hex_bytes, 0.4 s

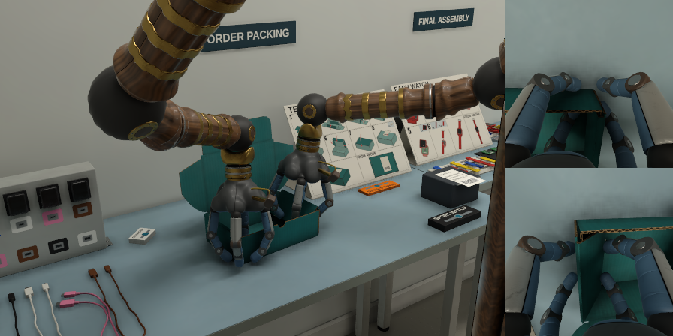R 97 551 1159, -15 99 -5, -97 -14 19, 64, tips 0 -42 179, 44 0 180, 0 42 179, -42 0 179. L -47 567 990, -1 98 -19, -11 -19 -98, 40, tips 0 31 179, 31 0 179, 0 -28 177, -30 0 179. Base. Camera 590, -1 34 94, 100 4 0

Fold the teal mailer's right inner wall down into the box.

7C480C6B4600A1F7F3ACB8008008007F98067F38008008008008008007FD7FA8078008008009D28008008008008008007FE7DC801800800800800800800
